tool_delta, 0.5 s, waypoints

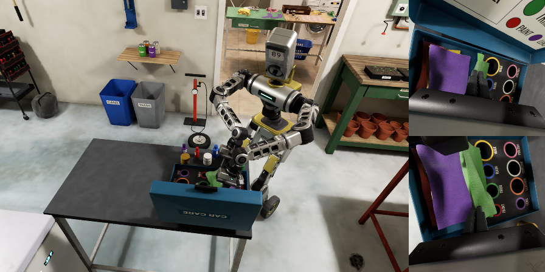R 122 932 833, -34 88 -32, -94 -33 10, 2. L 108 931 679, -34 88 -32, -94 -32 9, 2. Base. Camera 1040, 2 65 76, 100 -4 0

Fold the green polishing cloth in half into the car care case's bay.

R498456506505498501498 L498455506504498501503
